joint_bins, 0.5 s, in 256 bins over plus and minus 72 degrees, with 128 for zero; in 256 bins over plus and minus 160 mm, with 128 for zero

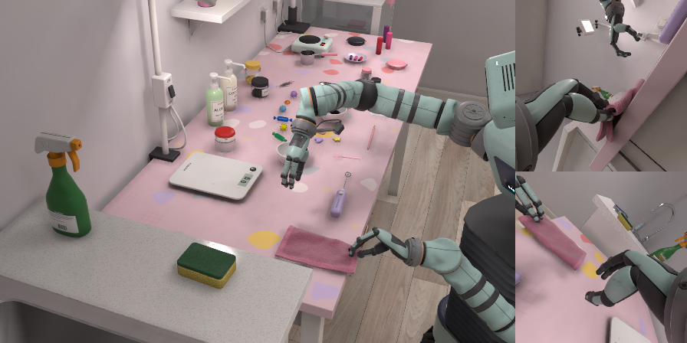R joints 108 74 -54 83 116 -71 16, 734 -219 98, 14 11 -98, 77 61 18, 36, tips 13 15 104, 18 64 105, 3 64 105. L joints 61 23 -26 113 -1 -45 40, 687 -2 27, 84 -28 -47, -35 38 -86, 0, tips 14 -29 107, 23 -41 105, 5 -40 107. Torso joints 16. Camera 1295 818 917, -34 -76 -56, -92 40 1

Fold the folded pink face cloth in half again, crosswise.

128 128 128 128 128 128 128 114 128 128 128 128 128 128 128 128 128 124 127 128 128 123 133 128 0 128 128 128 128 128 128 128 128 128 128
